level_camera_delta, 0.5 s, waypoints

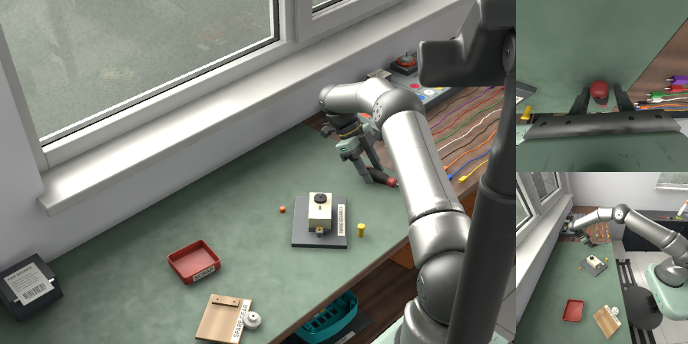R 246 1010 1274, 45 83 -34, 60 0 80, 46. Base. Camera 1026, -3 61 79, 100 6 0

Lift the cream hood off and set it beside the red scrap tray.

R496455497501503503500
